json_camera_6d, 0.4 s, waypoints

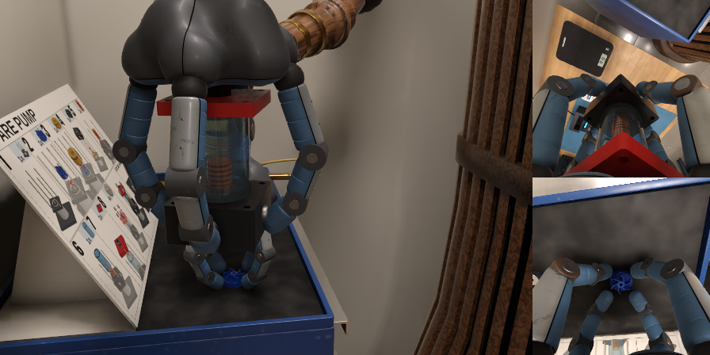R -49 136 749, 2 95 32, -70 24 -67, 43, tips 0 -31 179, 32 0 179, 0 31 179, -31 0 179. L -37 27 420, 2 95 31, 19 -31 93, 65, tips 0 41 179, 42 0 178, 0 -43 178, -43 1 178. Base. Camera 382, -2 -95 -31
{"right": {"position": [-0.049, 0.136, 0.749], "rotation": [0.715, 0.205, -0.669, -0.699, 0.242, -0.673], "gripper": 0.043, "thumb": [0.000, -0.031, 0.179], "index": [0.032, 0.000, 0.179], "middle": [0.000, 0.031, 0.179], "ring": [-0.031, 0.000, 0.179]}, "left": {"position": [-0.037, 0.027, 0.420], "rotation": [-0.981, -0.040, 0.188, 0.191, -0.309, 0.931], "gripper": 0.065, "thumb": [0.000, 0.041, 0.179], "index": [0.042, 0.000, 0.178], "middle": [0.000, -0.043, 0.178], "ring": [-0.043, 0.001, 0.178]}, "base": [0.000, 0.000, 0.000]}

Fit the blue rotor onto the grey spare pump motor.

{"right": {"position": [-0.049, 0.138, 0.749], "rotation": [0.716, 0.204, -0.667, -0.698, 0.241, -0.675], "gripper": 0.027, "thumb": [0.000, -0.022, 0.179], "index": [0.022, 0.000, 0.178], "middle": [0.000, 0.022, 0.179], "ring": [-0.023, 0.000, 0.179]}, "left": {"position": [-0.037, 0.026, 0.421], "rotation": [-0.981, -0.040, 0.188, 0.191, -0.309, 0.931], "gripper": 0.050, "thumb": [0.000, 0.016, 0.168], "index": [0.007, 0.003, 0.161], "middle": [0.001, -0.008, 0.161], "ring": [-0.008, 0.002, 0.161]}, "base": [0.000, 0.000, 0.000]}
